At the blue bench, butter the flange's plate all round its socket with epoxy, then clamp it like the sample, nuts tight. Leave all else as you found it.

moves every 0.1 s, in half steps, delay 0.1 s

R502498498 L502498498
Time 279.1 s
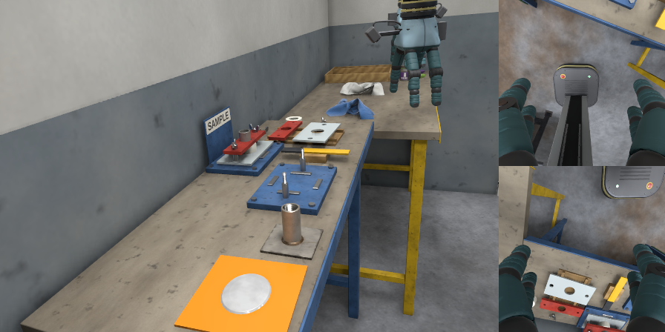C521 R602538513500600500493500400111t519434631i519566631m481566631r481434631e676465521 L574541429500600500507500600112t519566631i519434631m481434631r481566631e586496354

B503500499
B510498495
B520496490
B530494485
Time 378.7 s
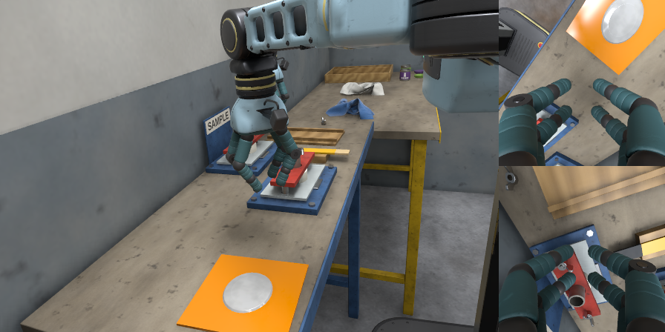C521 R506563520498600501573502432019t519482630i519517630m481517630r481482630e576502550 L499560386500600500406501467023t519520631i519480631m481480631r481520631e543499323

R484516637504520502500t500499501i500502501m500502501e521502513
R484522635502520502500
R484534627502518504500
R485544615502516504500
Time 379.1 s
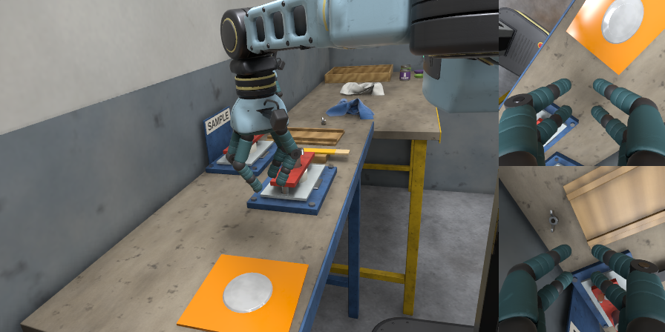C521 R503567543498600502565503424022t519481631i519519631m481519631r481481631e580504552 L499560386500600500406501467023t519520631i519480631m481480631r481520631e543499323

R490552585
R494550550502506502500
R499534522
R500516506
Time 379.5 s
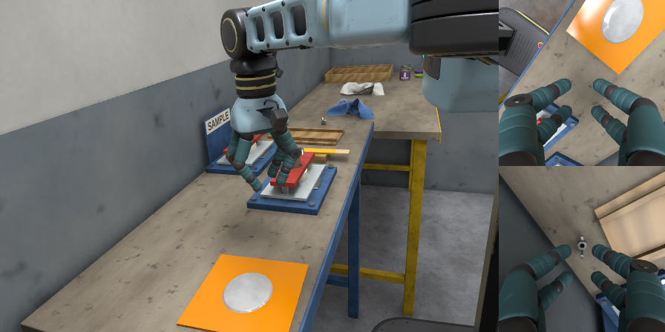C521 R501576555497600503561504421022t519481631i519519631m481519631r481480631e579508552 L499560387500600500406501467023t519520631i519480631m481480631r481520631e543499323

hold
hold
hold
hold
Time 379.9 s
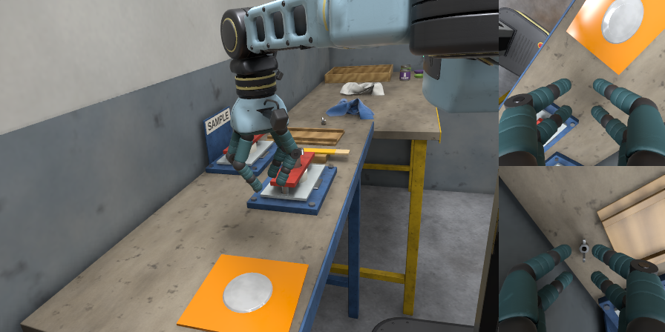C521 R501576555497600503561504421022t519481631i519519631m481519631r481480631e579508552 L499560386500600500406501467023t519520631i519480631m481480631r481520631e543499323

R500498496
hold
R500498496
hold
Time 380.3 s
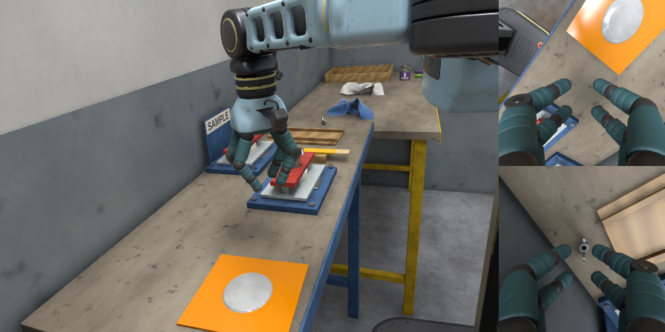C521 R501576554497600503561505421022t519481631i519519631m481519631r481481631e579508552 L499560386500600500406501467023t519520631i519480631m481480631r481520631e543499323

hold
hold
R502518498502502500500t500503499i500496499m500496499r500504499
R502536498502504500500t500507498i500490497m500490497r500510497
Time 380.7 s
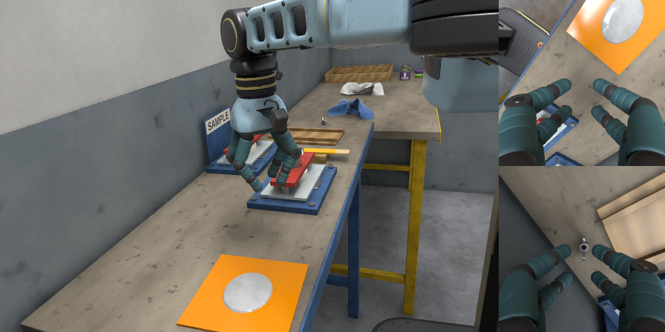C521 R501576554497600504561505421021t519481631i519519631m481519631r481481631e578508552 L499560386500600500406501467023t519520631i519480631m481480631r481520631e543499323

R502550498t500511496i500484494m500484494r500516494
R502554498t500500501i500501501m500501501r500499501
R502548500
R502538500t500494502
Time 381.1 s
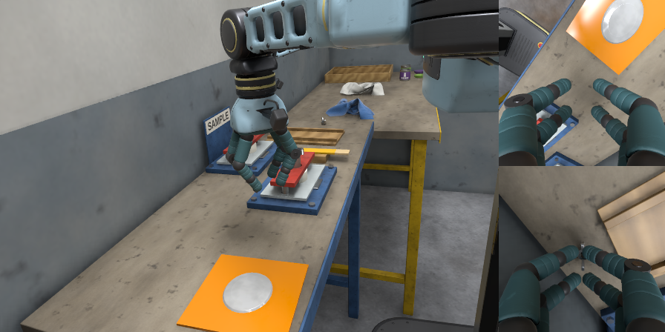C521 R501586554497600504559505420010t519486631i519512630m481512630r481487630e577511551 L499560387500600500406501467023t519520631i519480631m481480631r481520631e542499323

R502522498r500496501
Rm500502500
Ri500501500
Rt500505500i500494500m500495500r500505500
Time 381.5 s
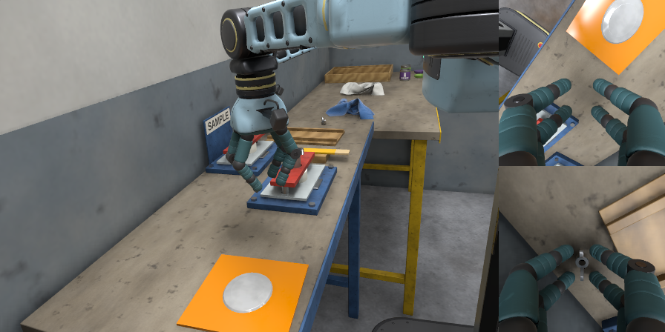C521 R501589554497600504559505420017t519483631i519517631m481517631r481483631e576513550 L499560386500600500406501467023t519520631i519480631m481480631r481520631e543499323

Ri500494500
Rr500505500
Rt500505500i500494500m500495500r500505500
Rt500505500i500494500m500495500r500505500
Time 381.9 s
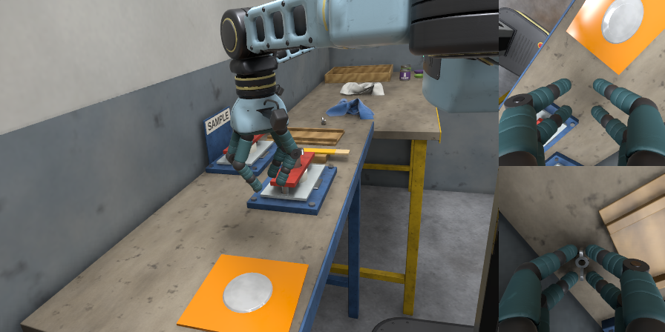C521 R501589554497600504559505420007t519488631i519511631m481512631r481488631e576513550 L499560386500600500406501467023t519520631i519480631m481480631r481520631e543499323

Ri500494500m500495500r500505500
Ri500499500m500495500r500505500
Rt500503499i500494498m500495498r500505498
Rt500509495i500485492m500486493r500513493
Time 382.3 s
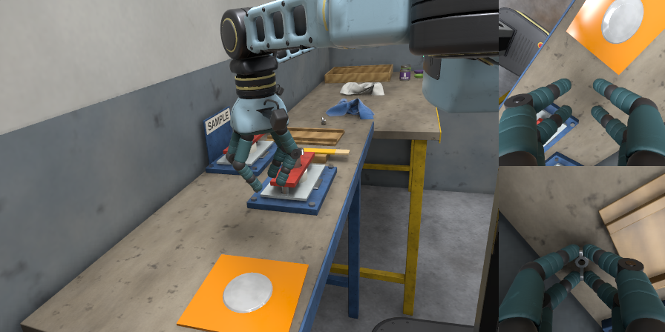C521 R501588554497600504559505420001t519491631i519508632m481509632r481492632e576513550 L499560386500600500406501467023t519520631i519480631m481480631r481520631e542499323

Rt500514492i500477486m500478487r500521487
Rt500515492i500476485m500477486r500523486
Ri500477486m500478487r500522487
hold
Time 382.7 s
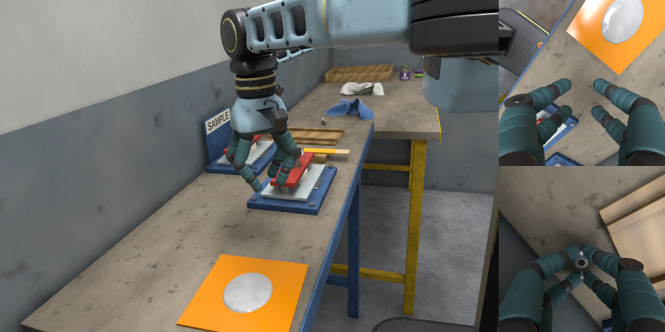C521 R501589554497600504559505420000t519492630i519506631m481507631r481493630e576513550 L499560387500600500406501467023t519520631i519480631m481480631r481520631e542499323

hold
R502478500
R504454496
R505424476500496500500
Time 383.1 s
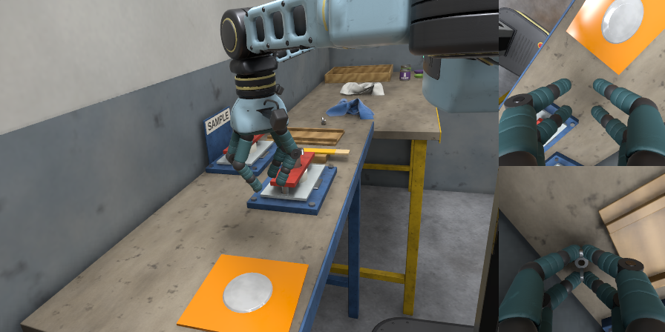C521 R501586554497600504559505420000t519492630i519506631m481507631r481493630e577511551 L499560387501600500406501467023t519520631i519480631m481480631r481520631e543499323

R508408452500492500500
R508408420500484500500
R509420393500478500500
R510438375500474498500e485468489
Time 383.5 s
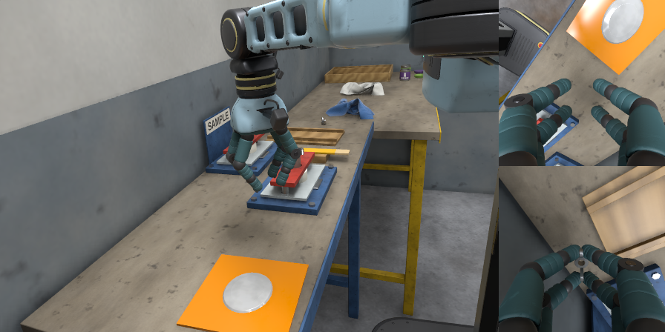C521 R502571542496600504565506425000t519492630i519506631m481507631r481493630e579506552 L499560387500600500406501467023t519520631i519480631m481480631r481520631e543499323

R512454367500474498500
R511468361498472498500
R513476359498472498500
R513482359498472498500
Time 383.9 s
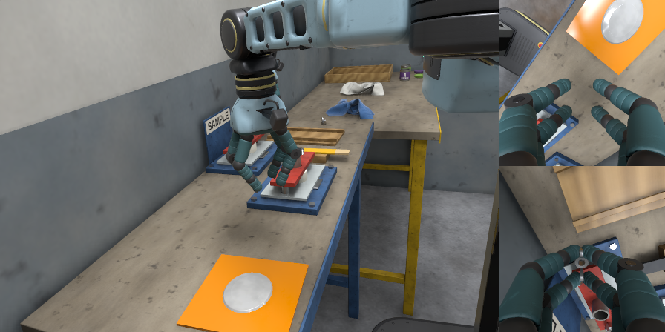C521 R503565522496600504575506435000t519492630i519506631m481507631r481493630e576502550 L499560386501600500406501467023t519520631i519480631m481480631r481520631e542499323

R513486357498472500500
R513492357498472500500
R513496359498470500500
R513498359500470500500e441494437
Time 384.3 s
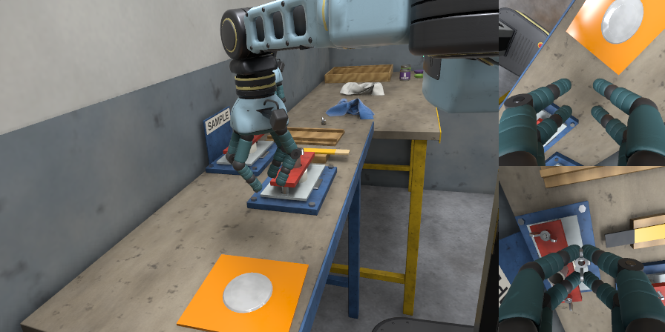C521 R505562494496600503586505450000t519492630i519506631m481507631r481493630e566501542 L499560386500600500406501467023t519520631i519480631m481480631r481520631e542499323

R513500359500470500500e443492431
R513500359498472500500
R513502359498472500500
R511502361498472500500
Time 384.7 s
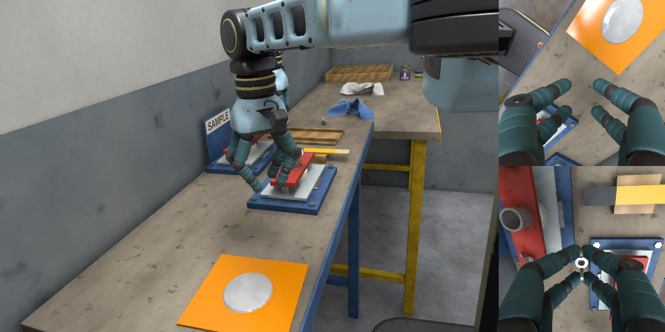C521 R506563470496600503594505466000t519492630i519506631m481507631r481493630e556500529 L499560386501600500406501467023t519520631i519480631m481480631r481520631e542499323

R511504361498472500500
R511506361498472500500
R513508361498472502500
R514512365498472502500
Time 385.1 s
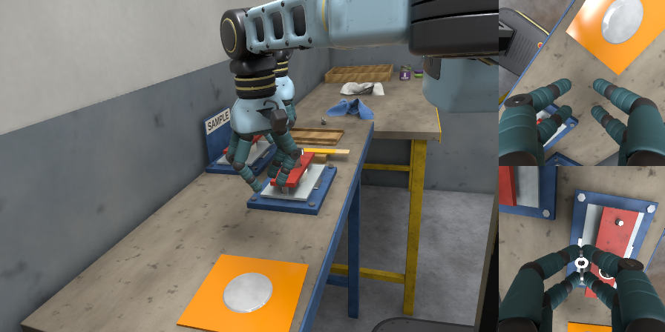C521 R508564445496600502598505482000t519492630i519506631m481507631r481493630e548501511 L499560386500600500406501467023t519520631i519480631m481480631r481520631e542499323

R512518375498474502500
R509524401498480502500
R507526432498486502500
R504520466
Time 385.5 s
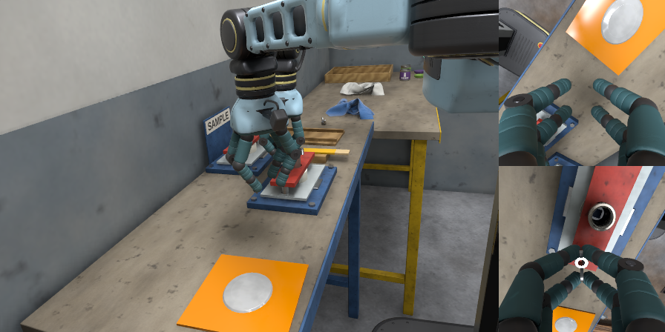C521 R509567426495600501600505495000t519492630i519506631m481507631r481493630e545504495 L499560386500600500406501467023t519520631i519480631m481480631r481520631e542499324

hold
R502502500
hold
hold
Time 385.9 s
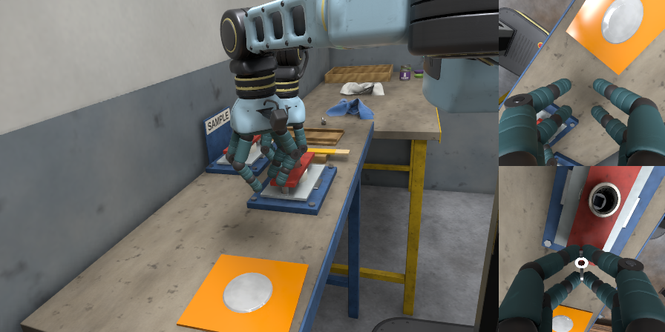C521 R509569425495600501600505496000t519492630i519506631m481507631r481493630e545504493 L499560386500600500406501467023t519520631i519480631m481480631r481520631e542499324

hold
hold
R502498504
hold
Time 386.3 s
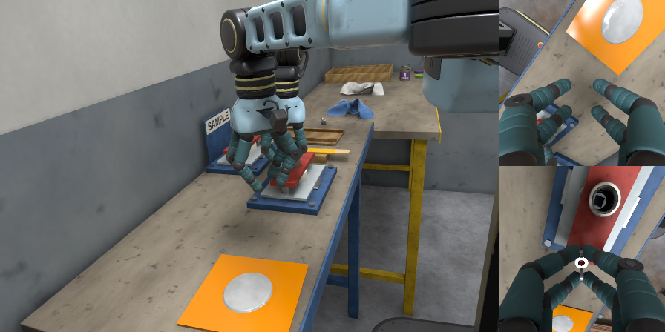C521 R509569425495600500600505496000t519492630i519506631m481507631r481493630e545504493 L499560386501600500406501467023t519520631i519480631m481480631r481520631e542499324

R502498504
hold
hold
R502500502500500496500
